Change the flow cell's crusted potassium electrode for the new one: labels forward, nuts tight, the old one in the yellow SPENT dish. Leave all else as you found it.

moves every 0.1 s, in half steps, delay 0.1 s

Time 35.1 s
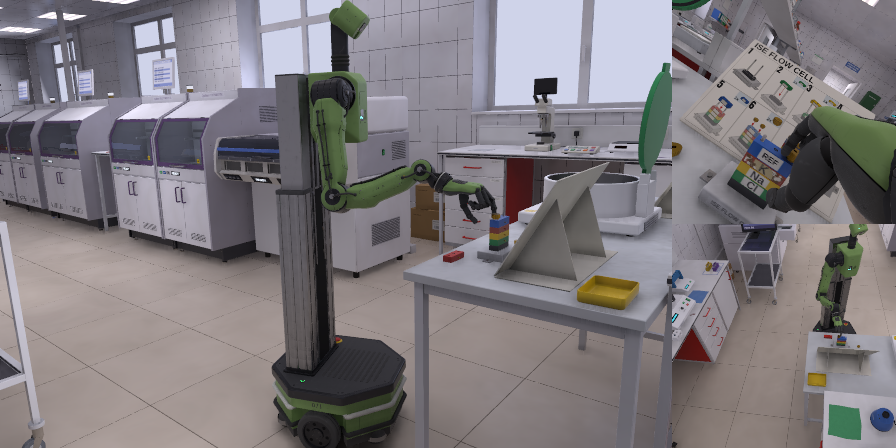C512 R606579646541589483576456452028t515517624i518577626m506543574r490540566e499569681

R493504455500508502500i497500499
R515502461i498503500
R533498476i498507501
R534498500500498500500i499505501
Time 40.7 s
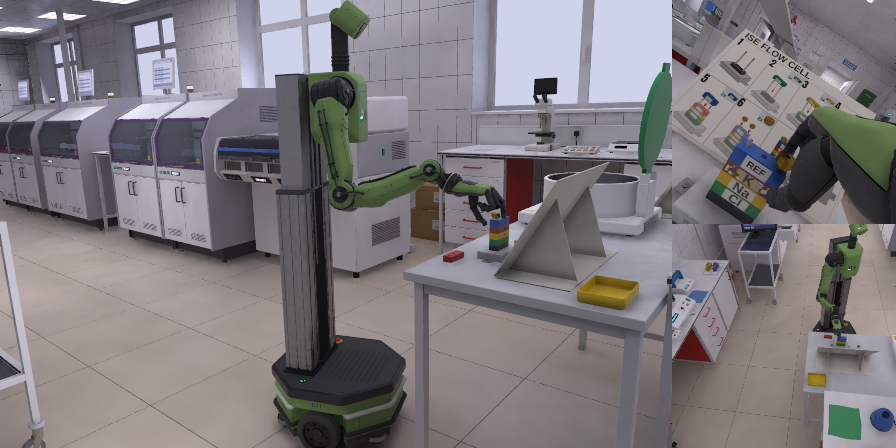C512 R612580638540590481575456450028t515517624i515577625m506543574r490540566e506567678

Ri500499500
R500500502
R495500509
R488500517502498500500
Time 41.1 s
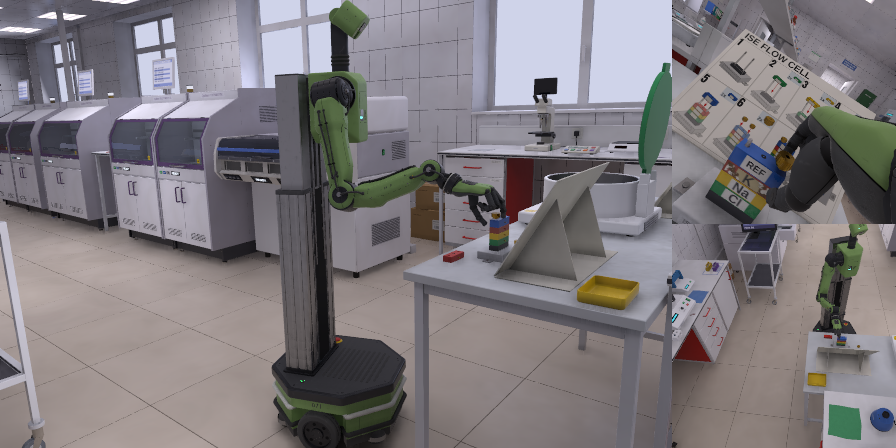C512 R612580638540590481575456450028t515517624i515577625m506543574r490540566e505567678

R493500525502498498500
R498500530502496498500
R488502533500496500500i501494500
R473500525
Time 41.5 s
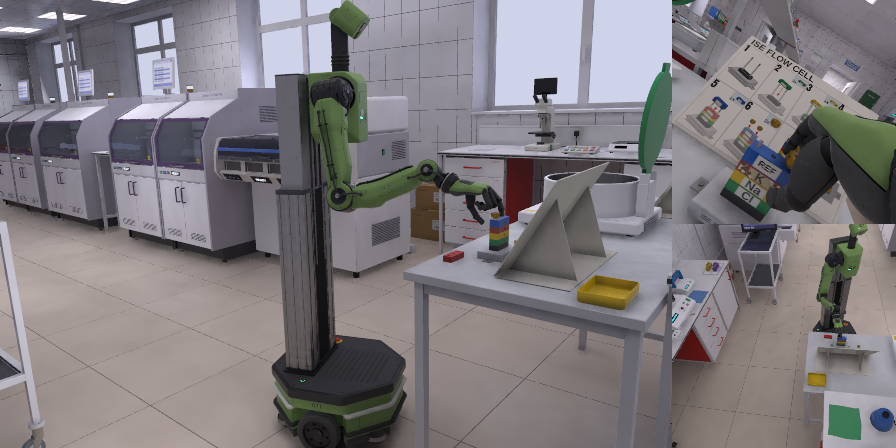C512 R610580645541590483576456451029t515517624i515579625m506543574r490540566e503569681

R465500504i500495500
R468500482500504500500i500499500
R484502468500506502500
R500502464498506502500i499502500
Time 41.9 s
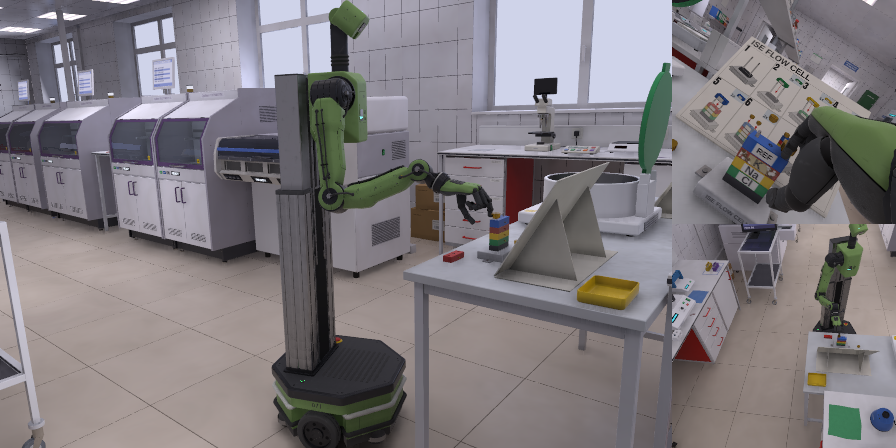C512 R604580642540590482575456450025t515517624i516572625m506543574r490540566e497568678

R520500470
R533500478i499506501
R539498493i500506501
R538498504i501504500
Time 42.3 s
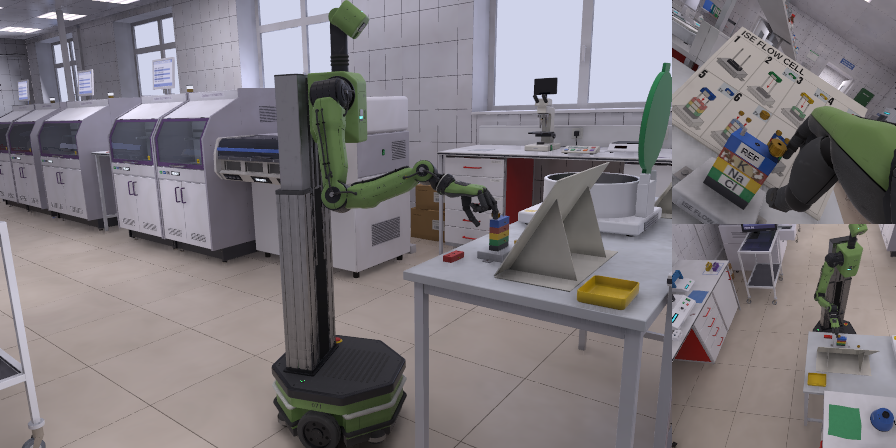C512 R609580637540590481574456449028t515517624i515577626m506543574r490540566e502567677

R523498507500498500500i501500500
hold
Ri500498500
hold
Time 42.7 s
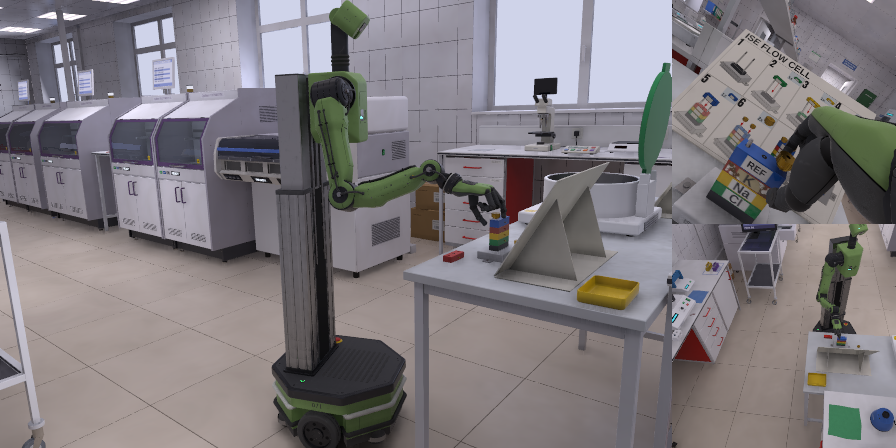C512 R612580638540590481575456450028t515517624i515577626m506543574r490540566e506567678

R502500500502502502500t500504500i499496500
R504496498507506511500i500496500
R506492497512508520500t501508499i501492499m500500498r500500498
R508488497513510526500t500501500i500497500m500501500r500500501
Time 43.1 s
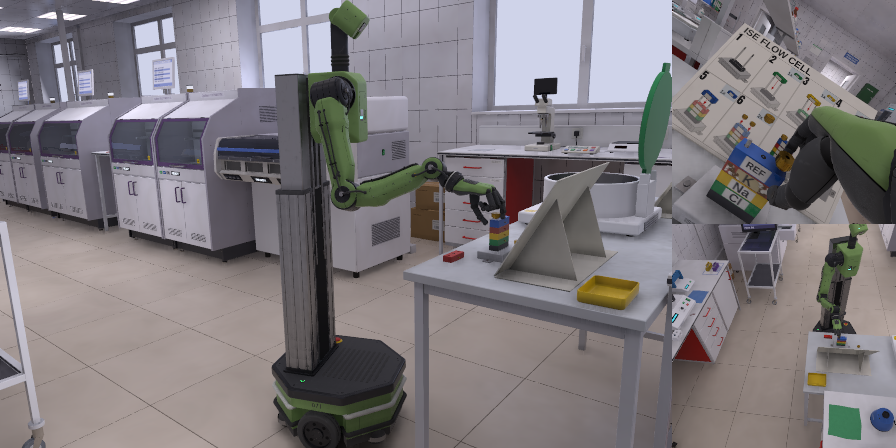C512 R612579638535592483575462446023t515521624i515574626m506543574r490540566e507567678

R510488499515510528500t500505499i500493499m500501500r500500499
R510488497515508528500t500498500i500501500m500500501r500500501
R508488497515508528500i500502500m500500501
R506488497515508526500
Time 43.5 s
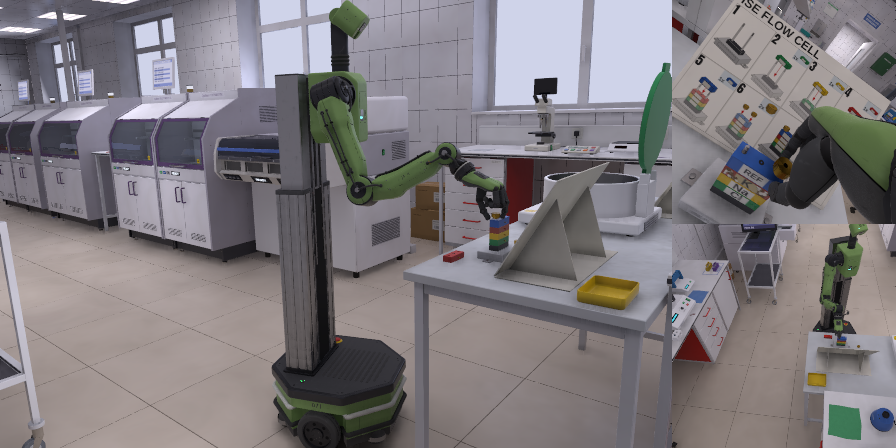C512 R613577638512599493577486438019t515523624i516570625m506543574r490540566e523562676

R506490497515508524500t500503501i500497500
R504494496510506515500t500511500i500489500
R502498498t500503500i500496500
Rt500501500i500499500
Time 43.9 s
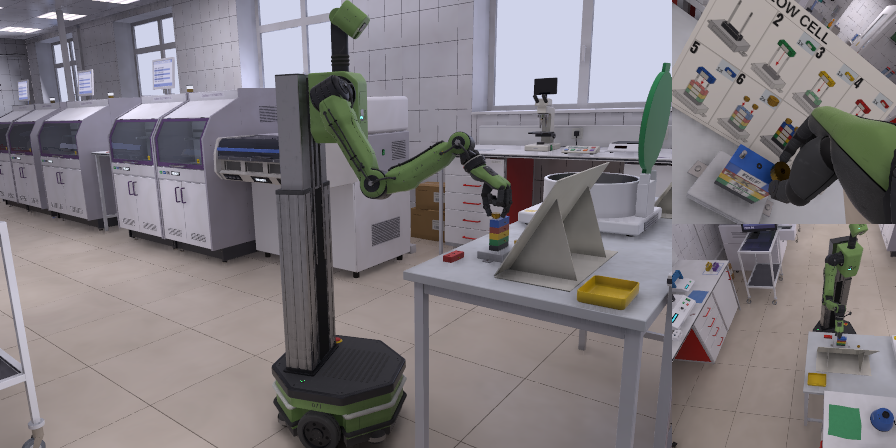C512 R614576638500600500575500434012t515528624i516565626m506544574r490540566e531558674

Rt500502499i500497499
Rt501509498i501491498m500500498r500500498
Rt501513497i502486496m500500497r500500497
Rt501513497i502486496m500500497r500500497
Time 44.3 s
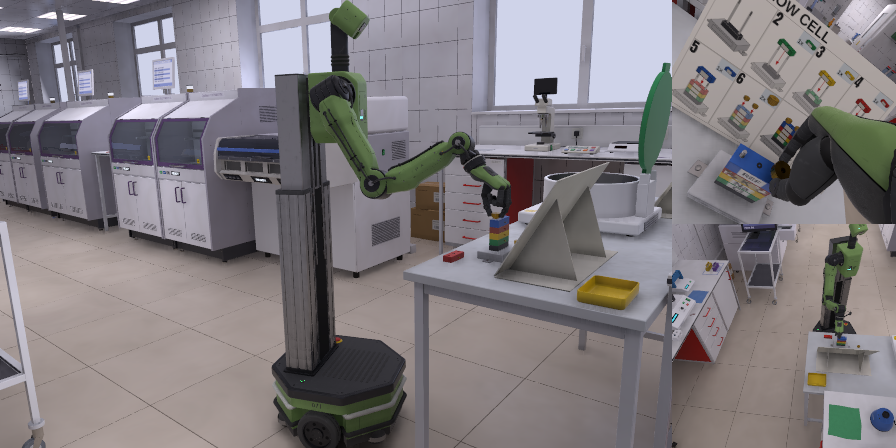C512 R614576638501600500575499434010t516529624i516563625m506544572r490540564e531558674

Rm500500497r500500497
R500492500m500500497r500500497
R500484500t500509498i500492498m500500497r500500497
R500474500t500505499i500496499m500500497r500500497
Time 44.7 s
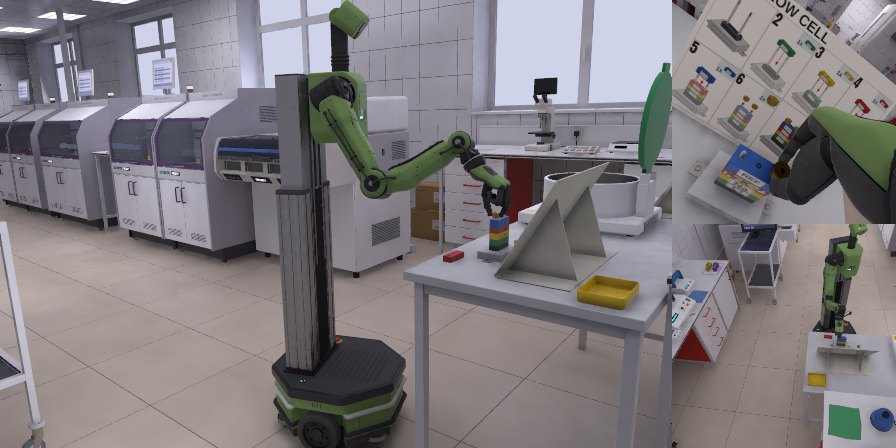C512 R614575638501600500575499434010t515529624i516563625m506544569r490540561e531558674

R500472502m500500497r500501498
R500480502m500500497
Rr500502499
hold
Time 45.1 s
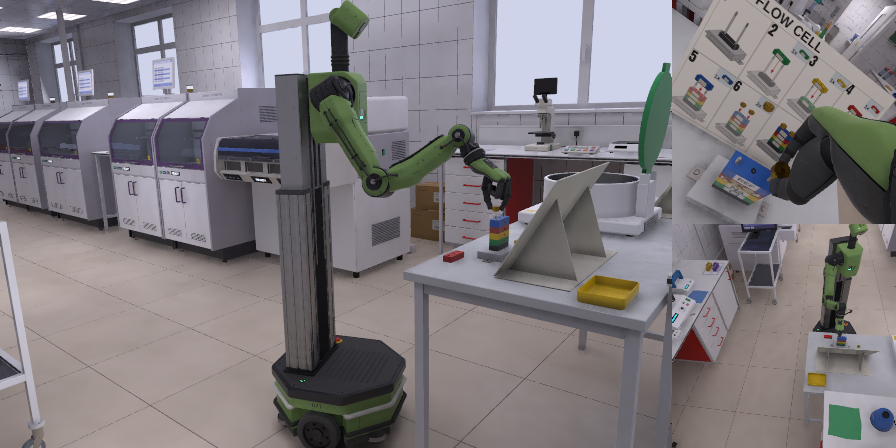C512 R614571638501600500575499434010t515529624i515564625m506544565r490542558e533557673

hold
R512498516500494500500
R528494536502484500500
R546494558500474500500
R556498571500468500500
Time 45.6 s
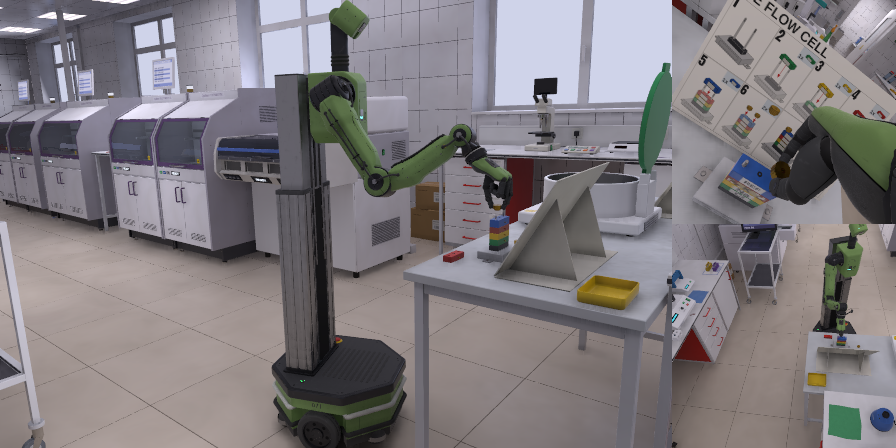C512 R616570641501600500578500438010t515529624i515564625m506544565r490542558e535556676

R560502576500466500500
R560504576500466500500
R552518569500470500500t500506498i501494498
R544538558498474500500t500505499
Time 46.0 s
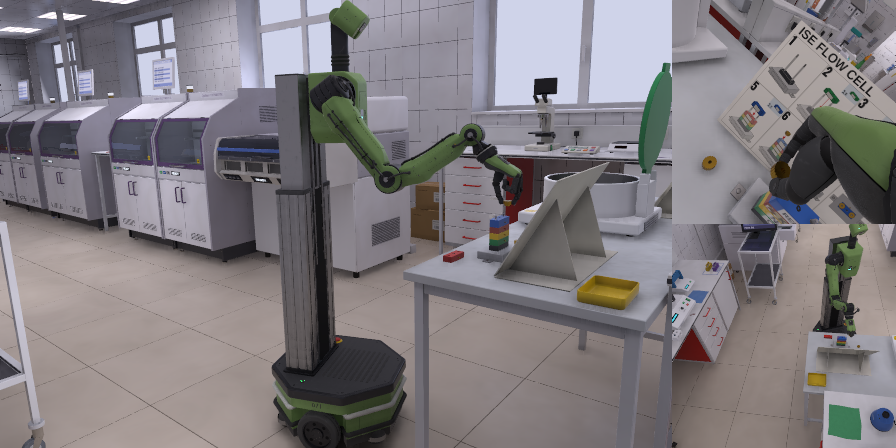C512 R630571658500600500592500461010t515529624i515563625m506544565r490542558e545554687

R528560538500484500500t500506499
R514578520
R505586507t500508498i501493498m500501499
R502586502t500509498i501491498r500500499
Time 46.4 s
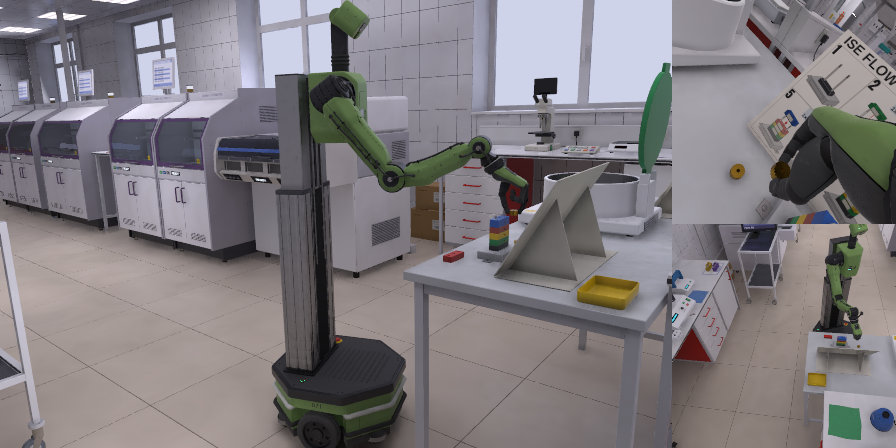C512 R635584665500600500595500470010t515528624i516563625m506544565r490542558e544556692

R502582500t500511497i501490497m500501499
R502574500t500512497i501489497m500500499r500501499
R500554500t501513496i502487496
R498536500
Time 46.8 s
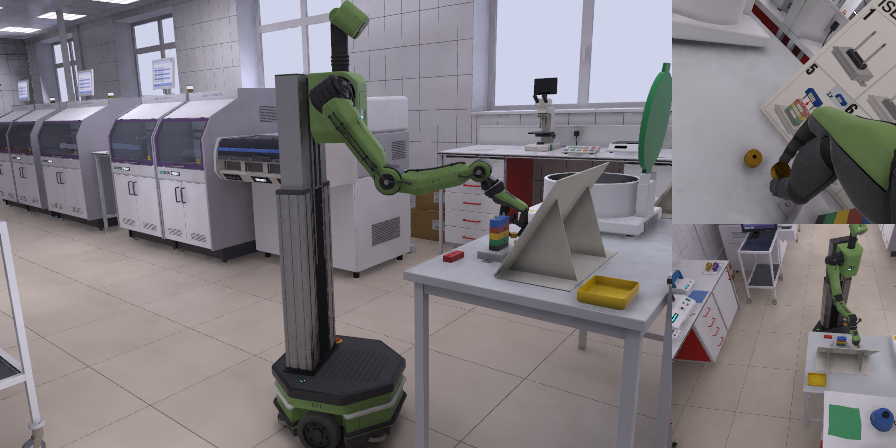C512 R635601665500600500595500470010t515529624i515563625m506545563r490543557e542557692

R498522500t501511497i502488497r500500499
R500516500t500507498i501493498
R500508500t500502499i500497499r499500500
Rt500499500i500501500r500500501
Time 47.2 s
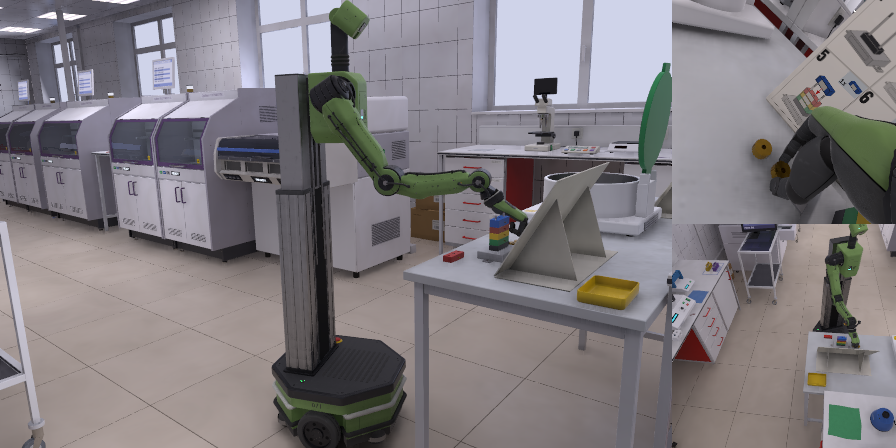C512 R635606665500600500595500470010t515529624i515563625m506545563r490543556e542558692

Rt500498500i500502500
Rt500497500i500503500
R500498500t500496500i500504500
R500492500t500494500i500507500m500500502r500498504
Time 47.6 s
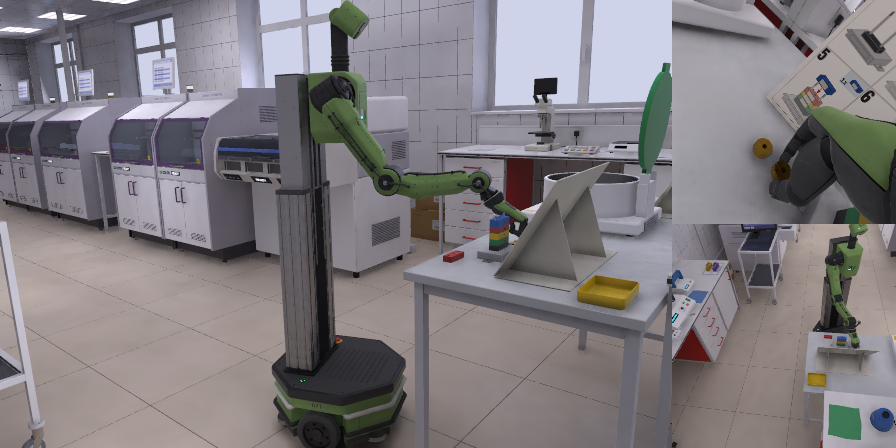C512 R635606665500600500595500470016t515525624i515567625m506545563r490543557e542558692

R500470500m500498507r500498506
R500448500m500499509r500498507
R500422500r500499505
R500402500i500501500m500500504
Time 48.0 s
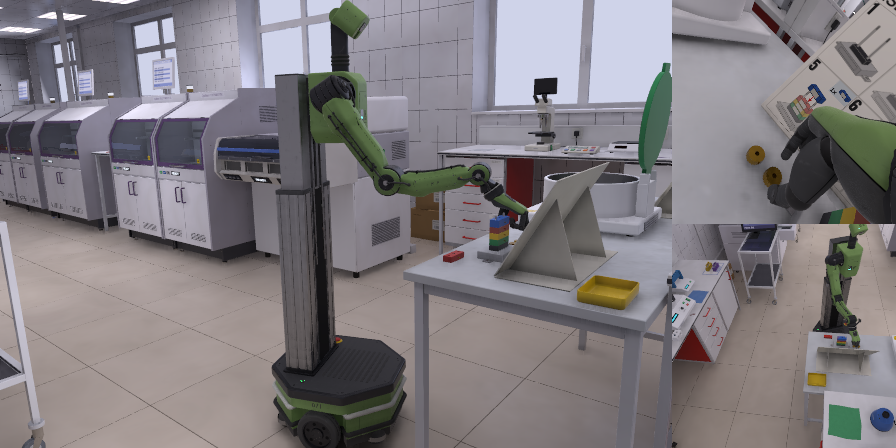C512 R635598665500600500595500470022t515521624i515573625m506543571r490541564e542558692

R500394500m500500502
R500398502500500500500r500500501
R502416502
R500438500m500500501
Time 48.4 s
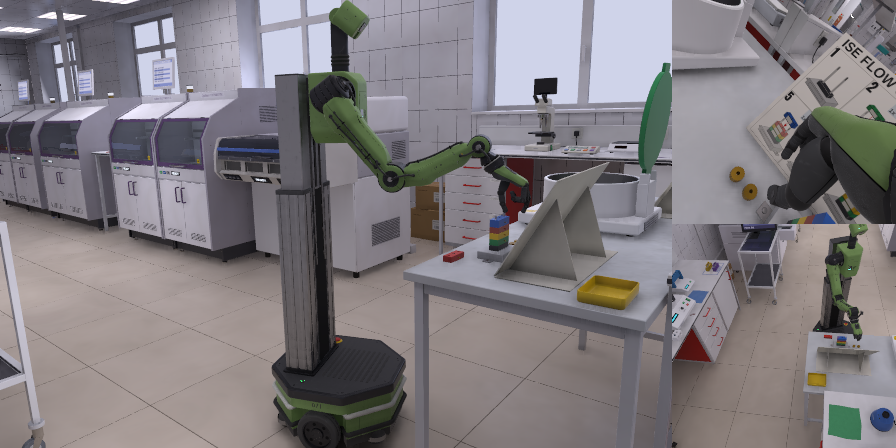C512 R635575665501600500595499470023t515521624i515573625m506543574r490540566e546554691

R500468500
R500488500
hold
hold
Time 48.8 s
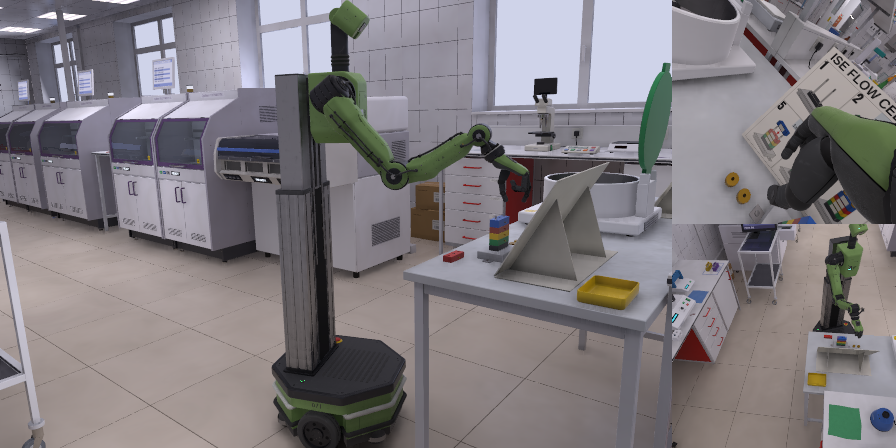C512 R635570665501600500595499470023t515521624i515573625m506543574r490540566e548553690

hold
Rt500496501i500505501m500500504r500500501
Rt500486502i501515502m499505522r500498514
Rt500476501i502521501m497527543r499507537
Rt500473498i506525498m497552543r497544552
Rt500481497i505517497m499554525r498561539
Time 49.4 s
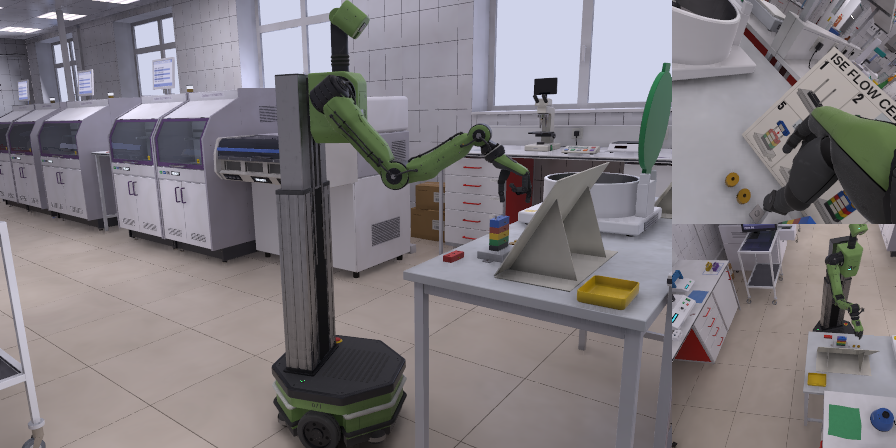C512 R635571665500600500595500470048t515507626i516589627m505549601r490538584e548553690

Rr499550515
Rm501516500r500526500
Rr500512498
R498500498t500503501i500496501m500496500r500499499
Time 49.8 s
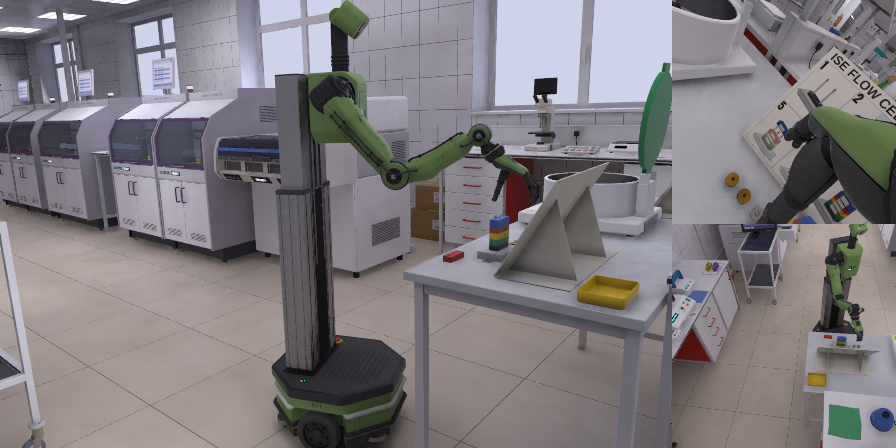C512 R635571665500600500595500470096t515488623i521605625m504605626r488602623e548553690

R490500485500506500500t500511502i500488501m500489500r500490499
R475500469500512500500t500511501m500489499r500489500
R461498451500520500500t500512500i500492499m500489500r500489500
R453496438500526500500t500509499i500492499m500488500r500488500
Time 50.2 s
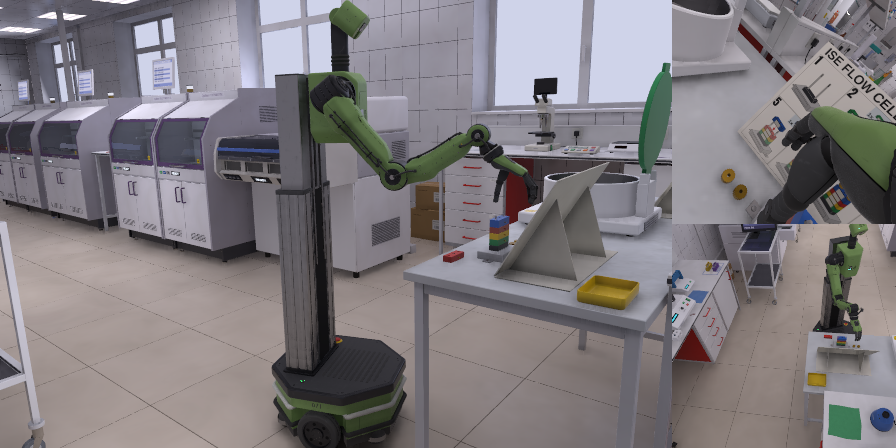C512 R633571662500600500594500466082t515497625i521593626m504596625r488595622e546553688

R447498433500528500500t500511500i500490500m500488500r500489500
R449498436500528500500t500512500i500489500m500489500r500490500
R458498447500524500500t500504500i500499500m500499500r499497500
R468498460500516502500t501508500i500497500m500499500r499497500
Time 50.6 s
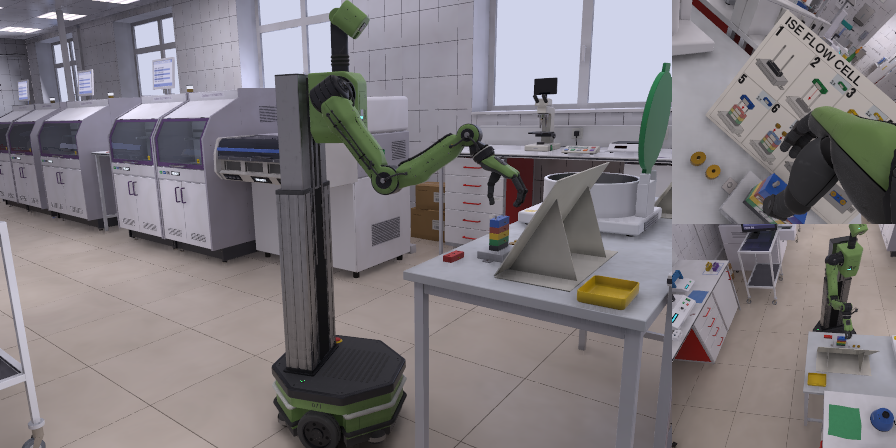C512 R622570648501600500585499448056t515511624i521582626m504581625r488581622e539556680

R482500478500508502500t500503500i500497500m500497500
Rt500501500i500498500m500498500r500498500
Rt500506499i500495499m500496499
R500500500500500500500t500503500i500498500m500499500
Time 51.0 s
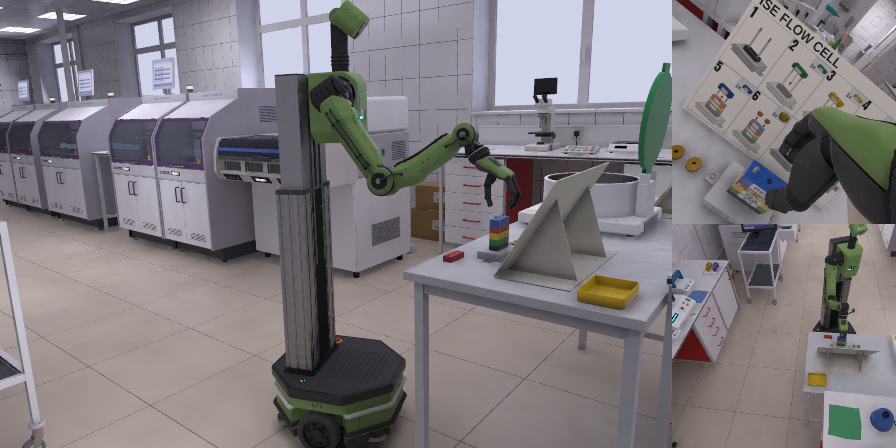C512 R618570643500600500581500441048t515516624i521579626m504579625r487578622e536556677

R500502500t500508499i500495499m500498499
R500514500t500497500i500501500m500500501
R500528500
R500536500
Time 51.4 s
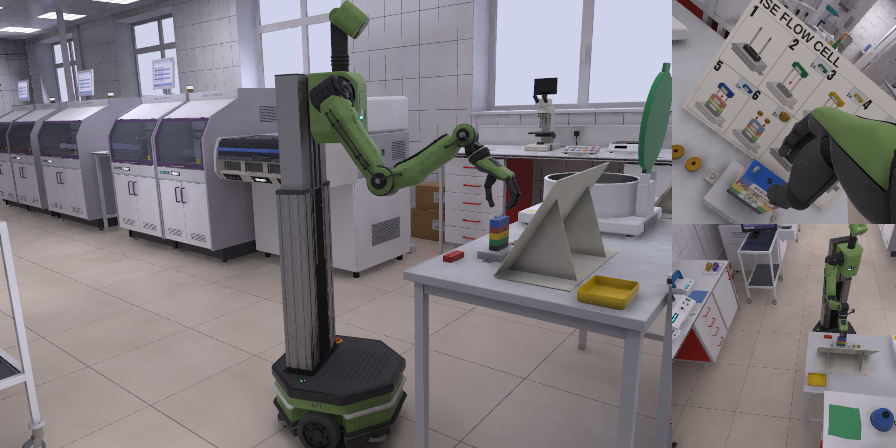C512 R618571643500600500581500441040t515521624i521575625m504577625r487578622e536556677

R500538500
R500532500m500500499
R500526500500500498500t500504500i500496500m500495499r500495500
R502516500t500512500i500489500m500487499r500488500
